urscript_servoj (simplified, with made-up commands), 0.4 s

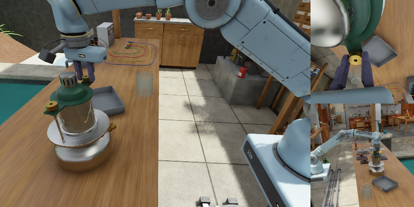R joints 5 53 -15 50 -16 93 54, 719 -129 234, 1 0 -100, 99 -16 1, 25. Torso joints 577. Base. Camera 504 343 460, -1 -84 -55, -100 -2 5
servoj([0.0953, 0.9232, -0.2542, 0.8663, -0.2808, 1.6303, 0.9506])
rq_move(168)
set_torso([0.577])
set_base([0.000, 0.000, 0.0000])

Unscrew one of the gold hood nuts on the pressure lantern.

servoj([0.1724, 0.8937, -0.0194, 0.9076, -0.4603, 1.5887, 0.1770])
rq_move(202)
set_base([0.000, 0.000, -0.0001])
